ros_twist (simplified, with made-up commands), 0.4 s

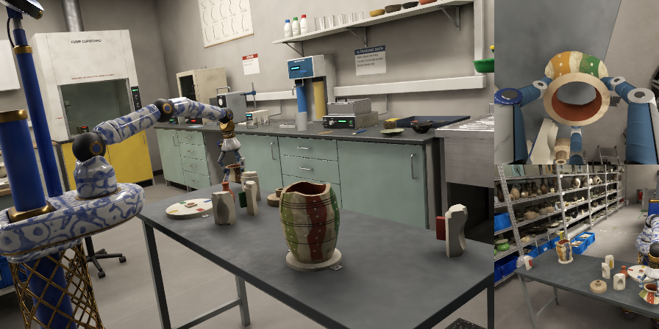R 708 101 103, 5 -2 -100, 93 -37 5, 79, tips 0 -49 146, 42 23 146, -40 22 146. Base. Camera -273 -1529 499, 53 82 -20, 82 -56 -13

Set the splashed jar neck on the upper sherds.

twist: {linear: {x: -0.071, y: -0.136, z: 0.179}, angular: {x: -0.01, y: -0.01, z: -0.82}}
gripper: {position: 0.064}
thumb: {thumb_x: 0.000, thumb_y: -0.005, thumb_z: 0.000}
index: {index_x: 0.002, index_y: 0.000, index_z: 0.000}
middle: {middle_x: -0.003, middle_y: 0.004, middle_z: 0.000}
cmd_vel: {linear: {x: 0.000, y: 0.000}, angular: {z: 0.000}}
